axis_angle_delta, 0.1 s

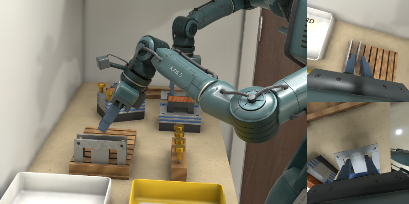R 329 -380 71, 0 0 -100, -98 19 0, 40. L 585 3 116, 49 -8 -87, -16 -99 0, 17. Base. Camera 646 1118 553, -15 -94 -32, -99 14 5

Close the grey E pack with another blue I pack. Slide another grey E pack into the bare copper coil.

right position: 0.2 1.2 -0.2; gripper: 2.7
left position: 0.0 0.0 0.0
base: 0.0 0.0 0.0
